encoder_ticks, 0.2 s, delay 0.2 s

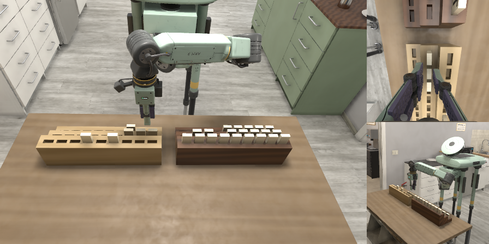R joints -55 116 64 114 56 101 22, 591 -71 161, 0 0 -100, 100 0 0, 18. Torso joints 572. Base. Camera 1135 -19 742, -67 8 -74, 4 100 7
1422,3364,2778,3343,2680,3196,2294,18,572,0,0,2048

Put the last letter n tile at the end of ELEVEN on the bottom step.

1471,3336,2810,3359,2718,3174,2251,18,570,0,0,2048
